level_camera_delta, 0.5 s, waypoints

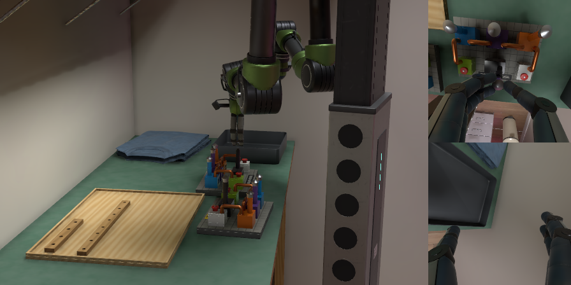R 201 387 2352, -21 67 71, -18 -74 64, 126, tips 0 -75 146, 12 74 147, -12 74 147. L 76 515 2027, 0 100 -4, 16 4 99, 11, tips 0 14 145, 12 -13 146, -12 -14 146. Base. Camera 1481, 0 25 97, 100 0 0

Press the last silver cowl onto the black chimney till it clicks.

R500500500t500500500i500500500m500500500 L499512499500500500489t500493498i500506498m500506498
